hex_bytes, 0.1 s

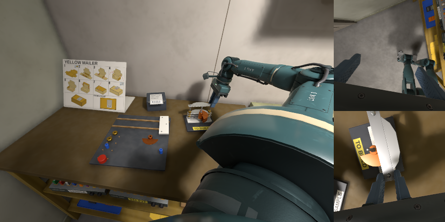R 239 386 579, -20 98 -1, -4 1 100, 20. L -559 140 -150, 0 100 0, 67 0 74, 110. Base. Head -48 37. Camera 499, 0 60 80, 100 0 0

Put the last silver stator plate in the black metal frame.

7F77FF81C800800800E92800800800800800800000800800800800800
